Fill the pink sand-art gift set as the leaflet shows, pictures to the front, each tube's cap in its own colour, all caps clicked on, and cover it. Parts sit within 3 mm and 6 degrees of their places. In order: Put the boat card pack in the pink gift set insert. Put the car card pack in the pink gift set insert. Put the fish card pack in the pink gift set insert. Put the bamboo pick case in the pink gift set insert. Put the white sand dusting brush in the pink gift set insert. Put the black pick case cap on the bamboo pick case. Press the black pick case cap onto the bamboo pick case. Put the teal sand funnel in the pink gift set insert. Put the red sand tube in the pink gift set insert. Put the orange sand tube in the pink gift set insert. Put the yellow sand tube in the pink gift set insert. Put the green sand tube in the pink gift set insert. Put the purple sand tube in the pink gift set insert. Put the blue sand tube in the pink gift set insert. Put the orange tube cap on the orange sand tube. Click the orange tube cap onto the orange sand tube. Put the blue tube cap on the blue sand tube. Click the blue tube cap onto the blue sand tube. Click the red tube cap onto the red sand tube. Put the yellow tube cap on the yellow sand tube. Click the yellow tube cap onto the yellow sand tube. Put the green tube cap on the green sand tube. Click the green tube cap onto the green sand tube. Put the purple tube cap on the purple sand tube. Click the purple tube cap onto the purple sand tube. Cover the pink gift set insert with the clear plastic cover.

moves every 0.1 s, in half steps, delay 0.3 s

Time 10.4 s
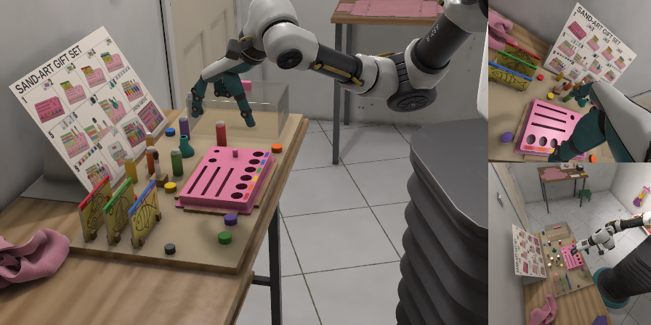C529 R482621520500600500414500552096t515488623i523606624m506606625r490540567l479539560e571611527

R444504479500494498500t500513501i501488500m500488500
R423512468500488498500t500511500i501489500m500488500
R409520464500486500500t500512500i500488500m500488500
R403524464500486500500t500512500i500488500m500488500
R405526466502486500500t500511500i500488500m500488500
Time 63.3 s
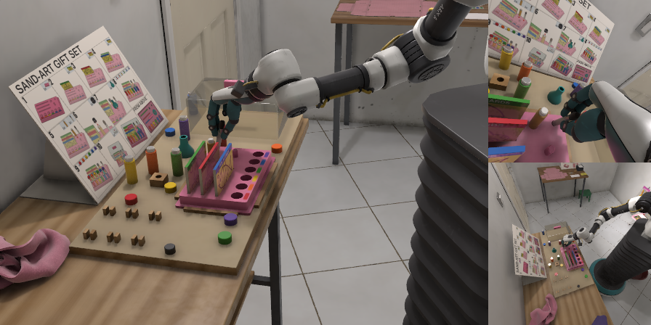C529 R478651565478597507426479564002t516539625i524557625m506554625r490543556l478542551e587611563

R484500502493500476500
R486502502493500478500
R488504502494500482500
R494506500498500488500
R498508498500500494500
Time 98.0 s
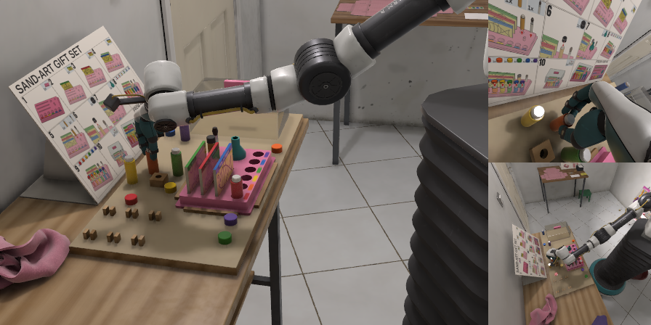C529 R438657556499600500459500591017t515530624i524562626m506563625r490540563l479539557e529601519

R504496500r500501497l500500498
hold
hold
R504478498t500511497r500501498l500501499
R506456496502502502500
R516428490
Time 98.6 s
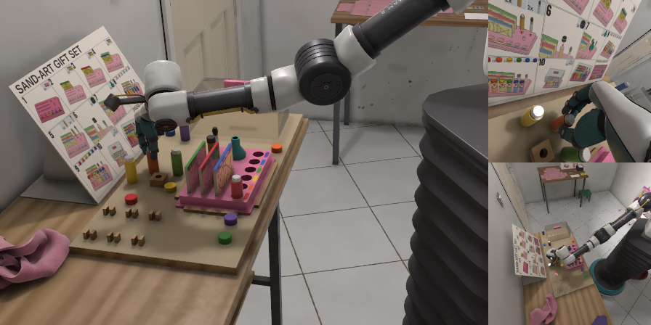C529 R439657556499600500459500591017t515530624i524562625m506562625r490540558l479540553e529601519

R530408483502504504500r499501499l500501499
R549402471502504506500
R563410461502504506500
R577426452502504506500
R585438446502504506500
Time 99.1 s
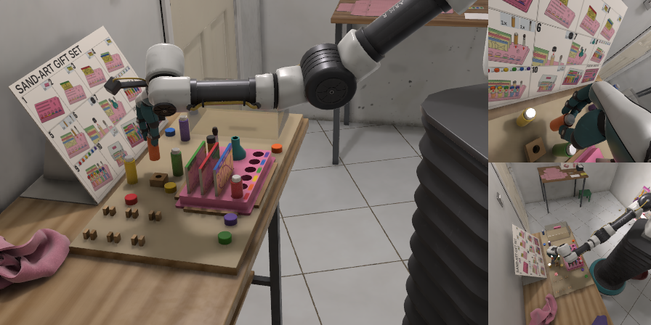C529 R440648555498600501460498591017t515530624i524562625m506562625r490541557l478541552e533605521

R593454442500504506500
R595466440500504506500
R597478440502504506500
R599488438502504506500
R602504436502504504500
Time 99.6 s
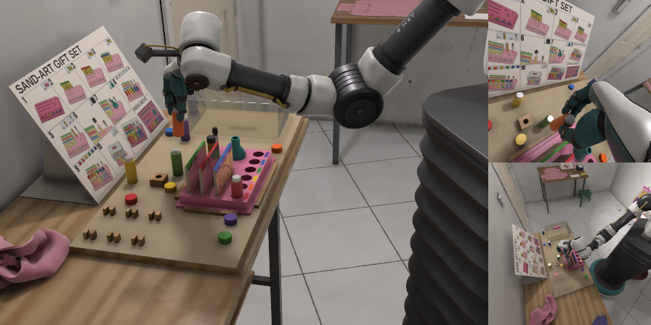C529 R459628544491600503463494593017t515530624i524562625m506562625r490542556l478541551e546616521

R595520438500504504500
R577544450500504504500
R555564465
R530582483
R510584492
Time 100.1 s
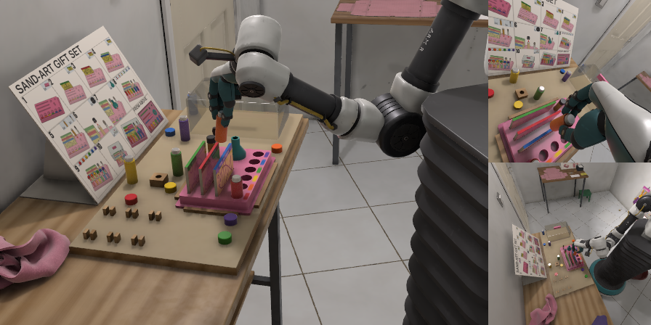C529 R483627529485599505467491594017t515530624i524562625m506562625r490542556l478541551e564627509

R502572498
R500550498
R500524498
hold
hold
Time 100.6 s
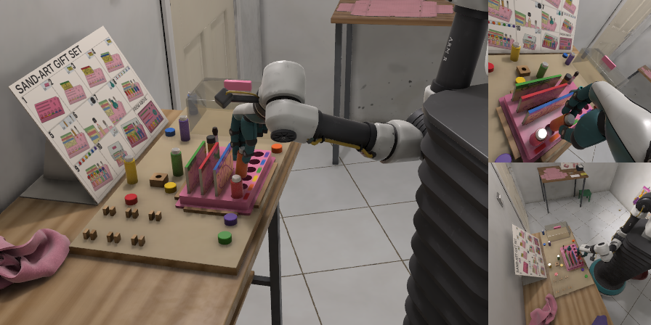C529 R490645525485599505468490594017t515530624i524562625m506562625r490542556l478541551e580631504

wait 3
R500498498
hold
hold
R500496498
hold
hold
R500498498502500502500
hold
R500500496
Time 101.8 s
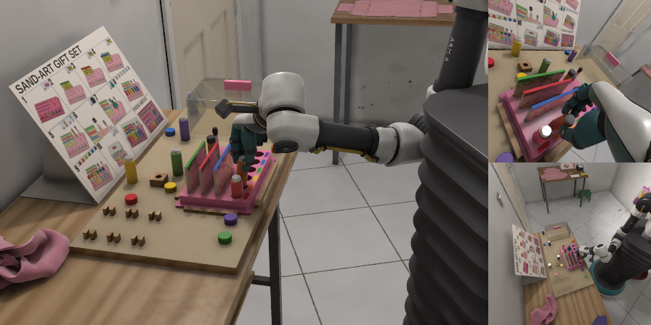C529 R490649525484599505468490594017t515530624i524562625m506562625r490542556l478541551e581631505

R500502496
R500502496
R502502498
R504500498
R504500498
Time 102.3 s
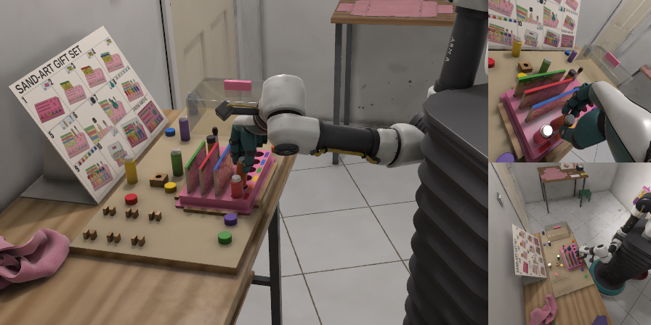C529 R490649525484598506468489594017t515530624i524562625m506562625r490542556l478541551e581631504

R504500496
hold
R500500498500500498500
R496500500498500492500
R492502502496500486500
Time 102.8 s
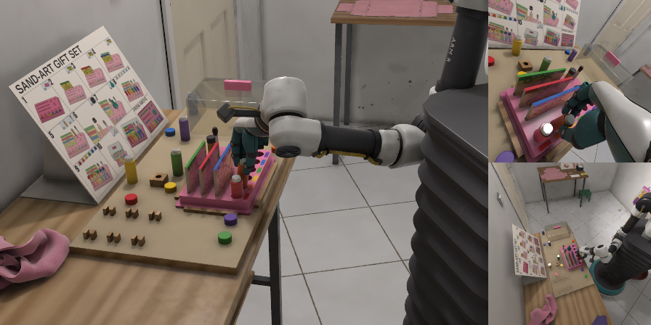C529 R490651524484598506468489594017t515530624i524562625m506562625r490542556l478541551e582631504

R490502502494500484500
R490504502494500484500
R490504500496500486500
R494506500498500490500
R498508498
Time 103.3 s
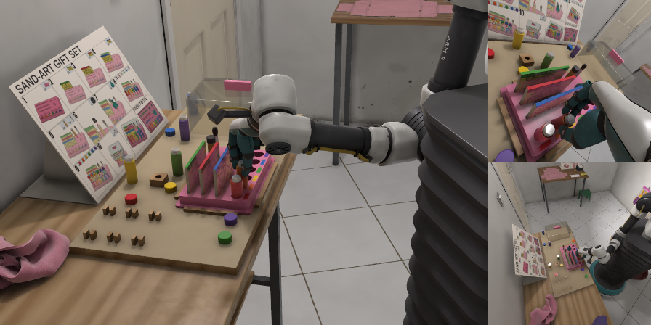C529 R489652525493600503467495594017t515530624i524562625m506562625r490542556l478541551e578630505

R502510498
R502510498
R502506498
hold
hold
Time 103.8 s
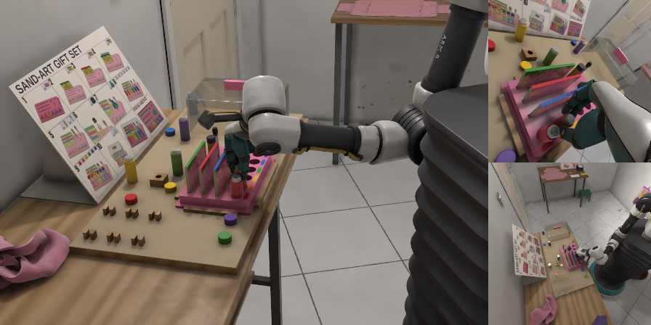C529 R488655525498600501467498594017t515530624i524562625m506562625r490542556l478541551e574629506

hold
R500498498t500505499i500497499m500497499
Rt500499500i500499500m500499500
Rt500498500i500502500m500502500
R502496498t500496500i500505500m500504500
R502482498i500505500m500505500
R502464498
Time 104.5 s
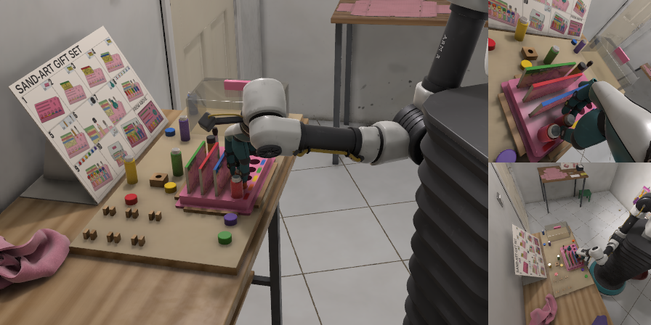C529 R488655525498600501467498594019t515528624i524562625m506563625r490542556l478541551e574630507

R500440498i500502500m500502500r500499502l500499501
R496426500t500496500i500506500m500505500r501497503l500499504
R478438507500496500500i500505500r500499506l500499503
R454460517500490500500t500496500r500500504l501499505
R425482526500482498500r500499503l501499504
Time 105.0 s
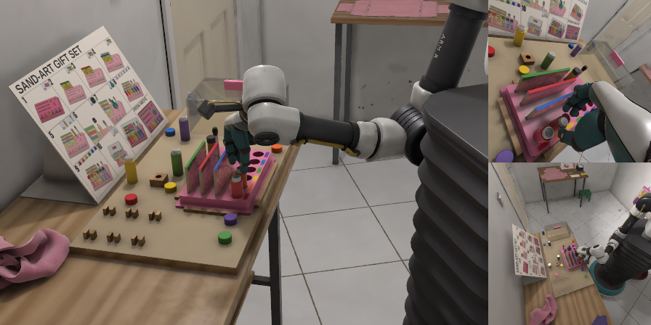C529 R488647525498600501467498594028t515525624i524568625m506568625r490541557l478541552e572629506

R407490532500472498500r500500502l501499504
R399496536500468500500r500500502l500500502
R399498536500466500500r500500502
R397500534500466500500r500500502l500500501
R397502534500466500500
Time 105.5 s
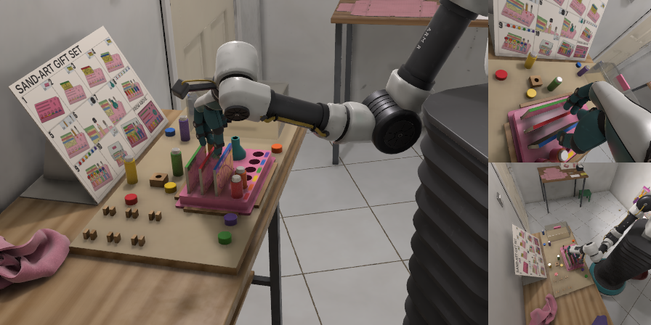C529 R474641530499600501456499590037t515521624i524572625m506572625r490539563l479539558e559625512

R399504534500466502500
R399506536500466502500
R403508534500468502500
R409510532500472502500
R429510524500480502500
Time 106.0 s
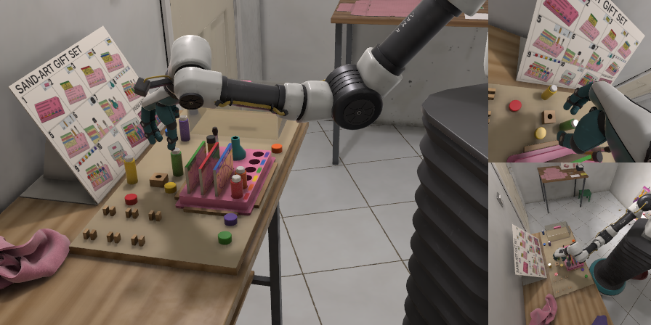C529 R446642540500600501430500572037t515521624i524572625m506572625r490540565l478539560e543614519

R454510515500488502500
R480506506
hold
R504496498
hold
